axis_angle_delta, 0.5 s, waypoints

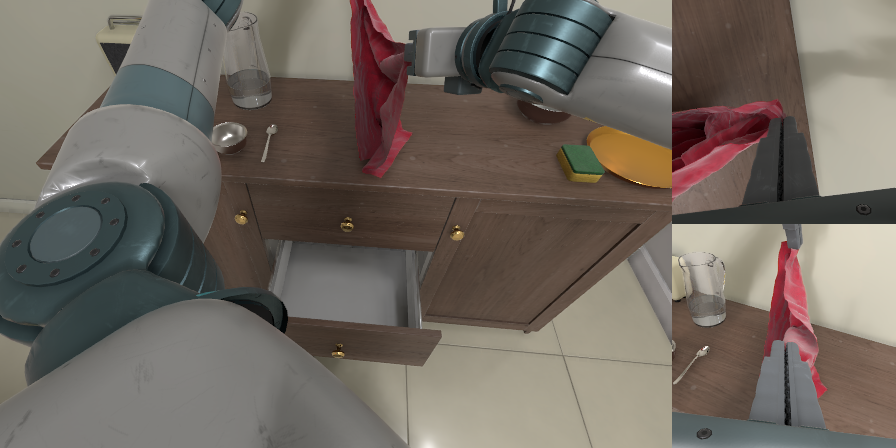R 543 375 1101, 41 82 -41, 88 -48 -7, 2. L 687 634 1121, 33 20 -92, 70 60 38, 1. Camera 106 60 1340, 41 47 -78, 75 -66 0

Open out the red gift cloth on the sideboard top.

right position: -4.7 2.0 6.2; rotation: 0.52 -0.10 0.85 10.5; gripper: 0.0
left position: -0.8 4.7 4.7; rotation: 0.48 0.16 -0.86 27.0; gripper: 0.0
